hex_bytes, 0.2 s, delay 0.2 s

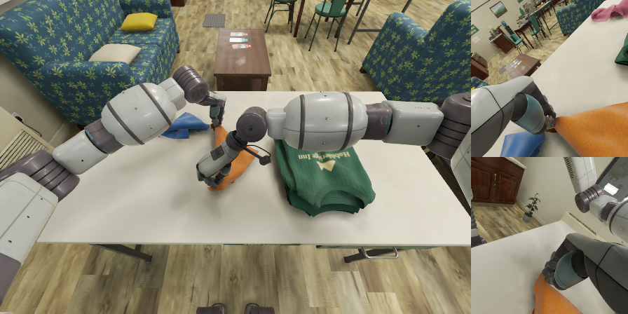R -71 572 294, -8 100 -4, -94 -9 -33, 0, tips 18 51 153, 31 62 155, 6 62 153. L -77 567 582, -2 100 -8, -38 -8 -92, 0, tips 21 -47 153, 30 -63 155, 6 -61 154. Base. Head 0 55. Camera 1423, 0 82 57, 100 0 0

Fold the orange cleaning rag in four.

800800800800800800C1D8047858087F686A8037F288380F800800800800800800FFF800800800800800800800800800800800800800800
